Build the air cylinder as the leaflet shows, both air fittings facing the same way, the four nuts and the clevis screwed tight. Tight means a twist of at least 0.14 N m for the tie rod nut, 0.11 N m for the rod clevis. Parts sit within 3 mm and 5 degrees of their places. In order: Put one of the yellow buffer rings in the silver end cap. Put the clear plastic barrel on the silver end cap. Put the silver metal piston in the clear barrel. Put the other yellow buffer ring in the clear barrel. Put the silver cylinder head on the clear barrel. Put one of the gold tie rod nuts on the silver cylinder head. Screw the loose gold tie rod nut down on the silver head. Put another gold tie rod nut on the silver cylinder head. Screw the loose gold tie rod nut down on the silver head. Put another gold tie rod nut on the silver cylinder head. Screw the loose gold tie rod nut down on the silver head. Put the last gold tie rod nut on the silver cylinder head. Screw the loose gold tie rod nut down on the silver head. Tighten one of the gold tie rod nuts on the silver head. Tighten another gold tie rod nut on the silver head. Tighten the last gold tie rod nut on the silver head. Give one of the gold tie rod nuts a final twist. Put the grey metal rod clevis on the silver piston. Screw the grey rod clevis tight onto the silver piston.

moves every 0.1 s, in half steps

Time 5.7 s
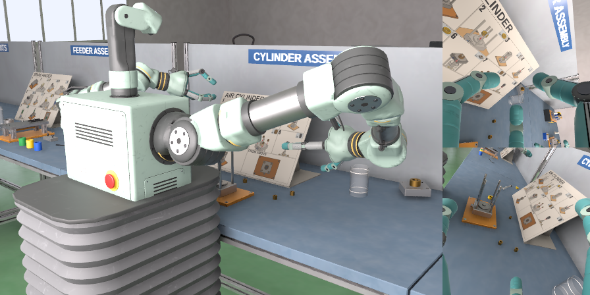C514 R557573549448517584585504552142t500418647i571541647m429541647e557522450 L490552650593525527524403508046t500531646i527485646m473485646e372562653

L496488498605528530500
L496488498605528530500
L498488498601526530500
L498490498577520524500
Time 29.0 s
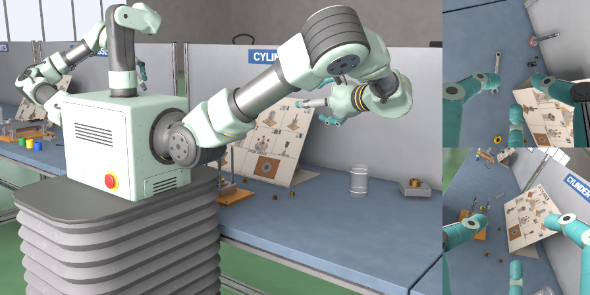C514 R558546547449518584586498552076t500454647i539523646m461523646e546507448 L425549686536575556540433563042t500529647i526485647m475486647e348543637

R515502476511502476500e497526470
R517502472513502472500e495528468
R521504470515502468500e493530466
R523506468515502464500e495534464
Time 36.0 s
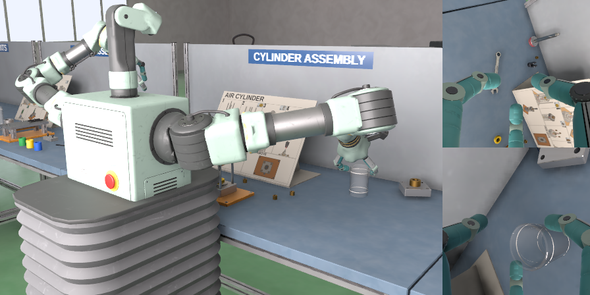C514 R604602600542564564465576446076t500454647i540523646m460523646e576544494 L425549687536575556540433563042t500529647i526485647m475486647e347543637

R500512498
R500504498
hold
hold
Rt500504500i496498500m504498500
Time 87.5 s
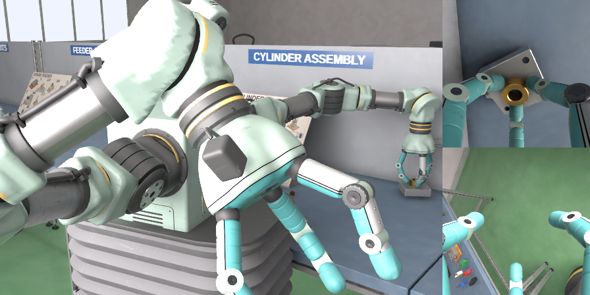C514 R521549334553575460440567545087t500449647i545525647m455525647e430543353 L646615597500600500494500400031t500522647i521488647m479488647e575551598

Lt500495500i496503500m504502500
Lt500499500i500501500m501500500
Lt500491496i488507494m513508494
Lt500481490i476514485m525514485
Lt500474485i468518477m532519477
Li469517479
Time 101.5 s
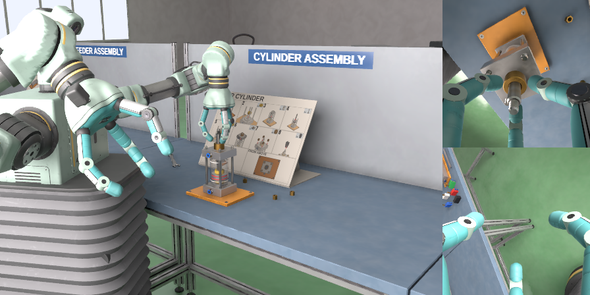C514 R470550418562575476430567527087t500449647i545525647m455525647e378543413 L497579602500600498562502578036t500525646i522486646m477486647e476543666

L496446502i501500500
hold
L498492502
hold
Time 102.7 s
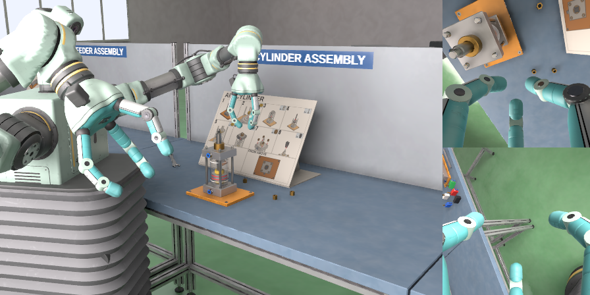C514 R471550418562575476430567527087t500449647i545525647m455525647e378543413 L521572600499600499553502585025t500521646i518489646m483490646e482535655

L624596497502476498500t500497499i496503498m505503498
L614608496502476498500t500490496i488508494m513508493
L602620496502476496500t500505503i507496504m492495504
L586628498500480496500t500505503i507496504
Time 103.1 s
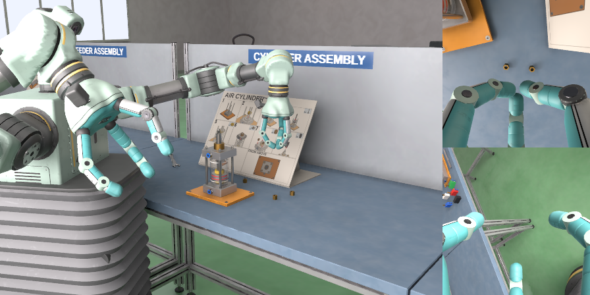C514 R470550418562575476431567527087t500449647i545525647m455525647e378543413 L543590600499600500540501591005t500513643i509495642m493496642e490544644

L566632497500482496500m490494505
L542618499500486498500
L522594500500490498500
L508556502
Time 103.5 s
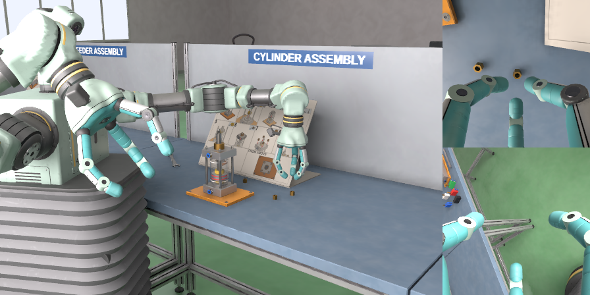C514 R471550418562575476430567527087t500449647i545525647m455525647e378543413 L552611599499600500532500595023t500520647i517490646m483490647e493557637

hold
L498504502500500498500
hold
L498498500
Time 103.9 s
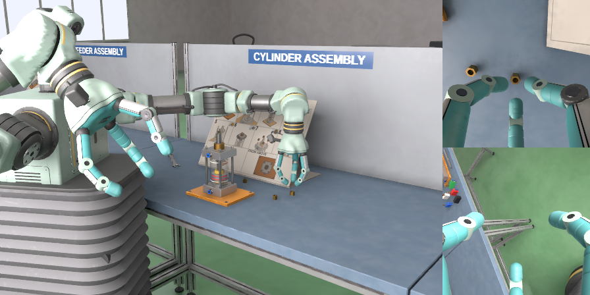C514 R470550418562575476431567527087t500449647i545525647m455525647e378543413 L552614599500600500531500595023t500520647i517490646m483490647e493559637

L498502500
L498516498500498500500
L498532498500496500500
L498536498
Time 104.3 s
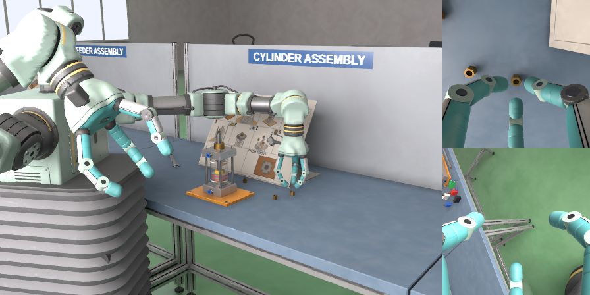C514 R470550418562575476431567527087t500449647i545525647m455525647e378543413 L552617599500600500530500595023t500520647i517490646m483490647e493561637

L500532500
L498524502
L498520502
hold
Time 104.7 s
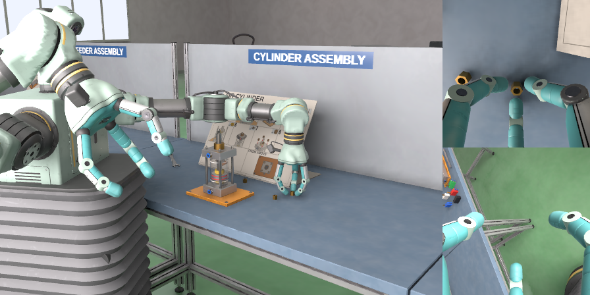C514 R470550418562575476430567527087t500449647i545525647m455525647e378543413 L553622598500600500530500596023t500520647i517490646m483490647e493564637

L498504502
hold
hold
Lt500495500i496502500m504503500
hold
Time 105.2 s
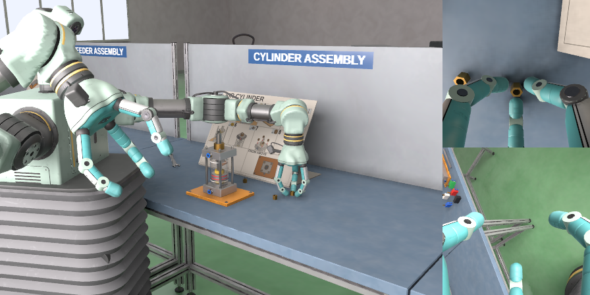C514 R470550418562575476431567527087t500449647i545525647m455525647e378543413 L553623598500600500529500596020t500518647i516491647m484491647e493564637

Lt500494500i496502500m504503500
Lt500494500i496502500m505503500
Lt500495500i496502500m505503500
Lt500494500i496503500m505503500
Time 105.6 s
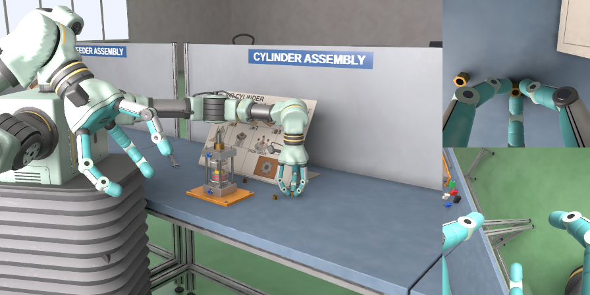C514 R470550418562575476431567527087t500449647i545525647m455525647e378543413 L553623598500600500529500596010t500513647i512493647m489494647e493564637

Lt500497498i497502498m504502498
Lt500492495i491506494m510505494
Lt500488493i485509490m515509490
Lt500487493i484509490m516509490
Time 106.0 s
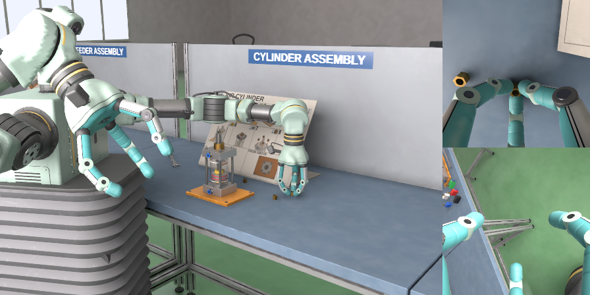C514 R470550418562575476430567527087t500449647i545525647m455525647e378543413 L553623598500600500529500596008t500511646i511494646m490494646e493564637

hold
hold
L496476504
L492448504500506500500
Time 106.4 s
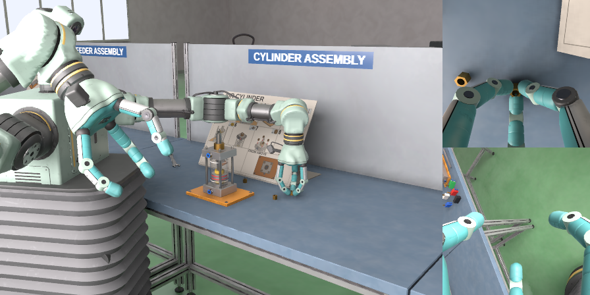C514 R470550418562575476430567527087t500449647i545525647m455525647e378543413 L552621599500600500530500596007t500511646i511494646m490494646e493564637

L480414504498518500500
L462394503500532500500e489444528
L438380505500548500500
L418376508500562500500
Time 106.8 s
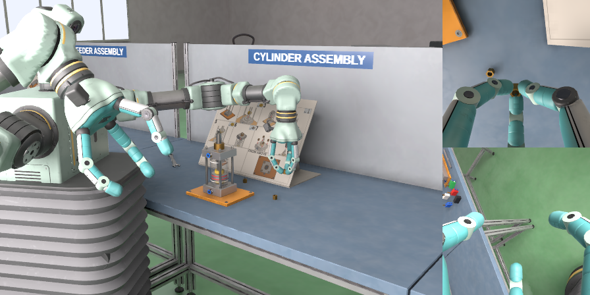C514 R470549418562575476431567527087t500449647i545525647m455525647e378543413 L545603599501600500549499587007t500511646i511494646m490494646e491554642

L402380510500570500500
L392386510500576502500
L384392509500576502500
L380400509500572502500
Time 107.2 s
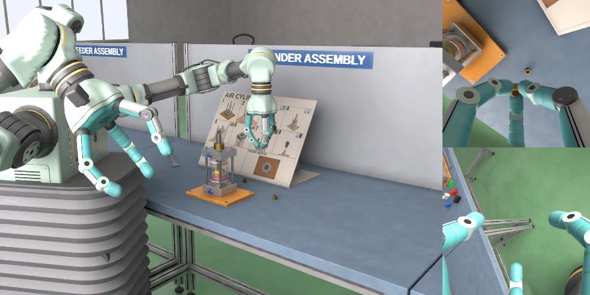C514 R470550418562575476430567527087t500449647i545525647m455525647e378543413 L526583600501600500583499556007t500511646i511494646m490494646e485541653

L378416509500562502500
L384436509500552502500
L414480508500534502500
L448522505500520502500
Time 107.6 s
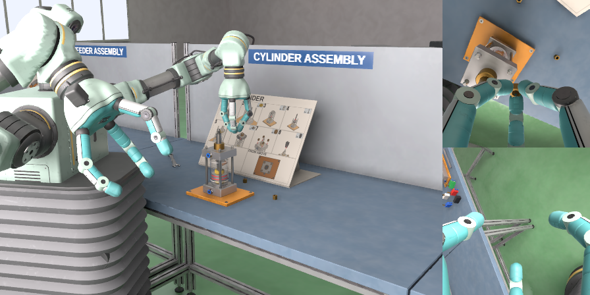C514 R470549418562575476431567527087t500449647i545525647m455525647e378543413 L509573601501600500595499532007t500511646i511494646m490494646e477534661

L478550504
L492552502
L498534502
L498514502500500502500
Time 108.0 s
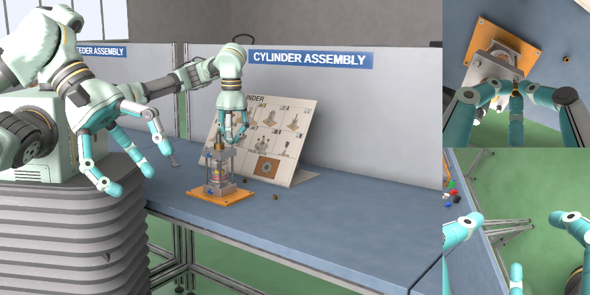C514 R471550418562575476430566527087t500449647i545525647m455525647e378543413 L507582602500600500596500528007t500511646i511494646m490494646e477540663

hold
hold
hold
L500504502
L500508504498500498500
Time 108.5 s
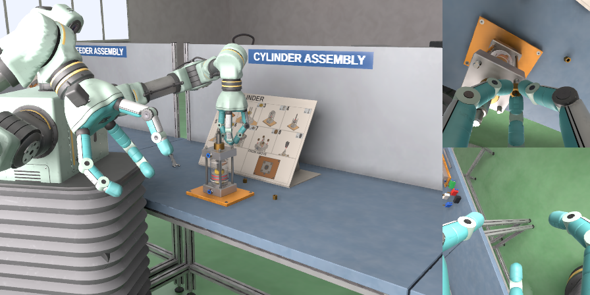C514 R470550418562575476431567527087t500449647i545525647m455525647e378543413 L507583602500600500596500528007t500511646i511494646m490494646e478540663

L500512504
L500512502
L498510502
hold
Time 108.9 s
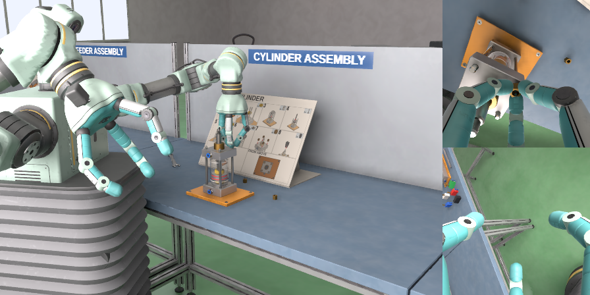C514 R470550418562575476430567527087t500449647i545525647m455525647e378543413 L507585602500600500596500528007t500511646i511494646m490494646e477541664

hold
L498502500500528500500
L498502500500558500500
L498502500500578500500
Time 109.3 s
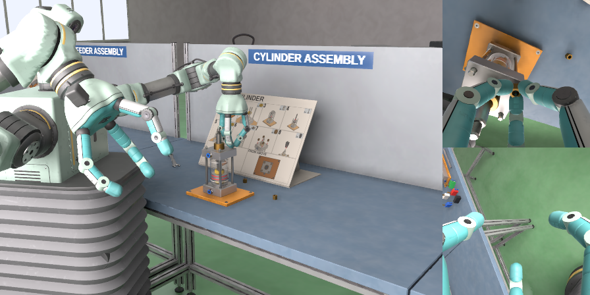C514 R470550418562575476431567527087t500449647i545525647m455525647e378543413 L507585602501600500599500514007t500511646i511494646m490494646e477541664

L498502500500584500500
L498502500500586500500
L498502500500582500500
L498502500500556500500
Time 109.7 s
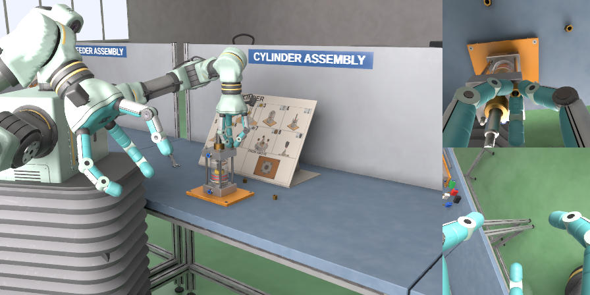C514 R470550418562575476431567527087t500449647i545525647m455525647e378543413 L507585602500600499593500464007t500511646i511493646m490494646e476539664

L498502500500528500500
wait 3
Lt500494497i492505496m508505495
L498500502t500501500i499500500m501500500
Lt500502500i501499500m499499500
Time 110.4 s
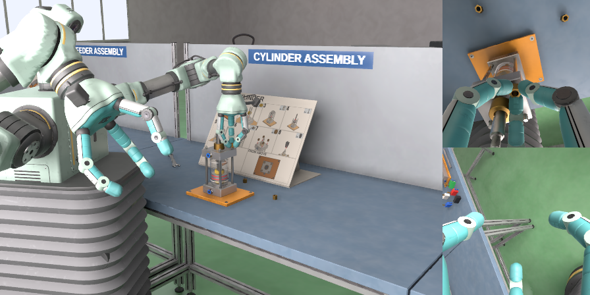C514 R470550418562575476430567527087t500449647i545525647m455525647e378543413 L507585602500600500588500453009t500512646i512493646m490494646e476538664

Lt500503500i502499500m498499500
Lt500503500i503498500m497498500
hold
Lm498499500
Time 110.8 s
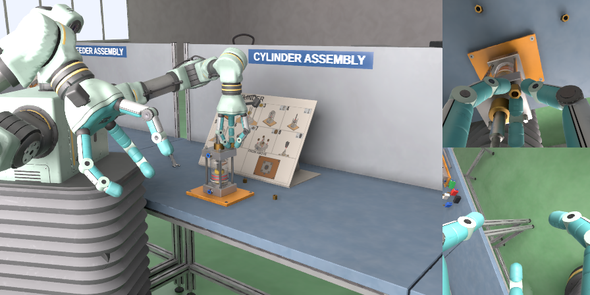C514 R470550418562575476430567527087t500449647i545525647m455525647e378543413 L507585602500600500588500453014t500515646i514491646m488493646e476538664

Li500501500
L498490502500502500500
L498478502m499499500
L498472502t500501500m499499500
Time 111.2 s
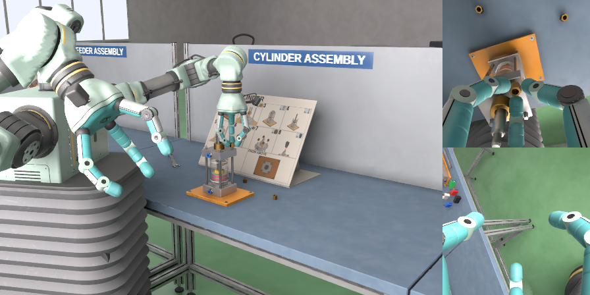C514 R470550418562575476430567527087t500449647i545525647m455525647e378543413 L507584602500600500588500452016t500516646i515492646m486492646e476537664

Lm499499500
Lt500501500i500499500
Lt500501500i501499500
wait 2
L498498502502464500500t500495500i496502500m504502500
